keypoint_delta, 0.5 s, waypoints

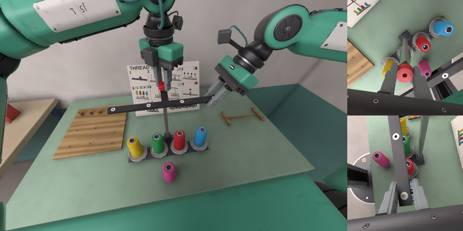R 113 238 282, -51 85 -8, -17 -1 99, 24. L -33 207 320, 0 100 2, 77 1 -64, 26. Base. Camera 1318, 0 74 67, 100 0 0

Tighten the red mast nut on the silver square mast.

R500500500 L501500499508500488490500510 B500500500
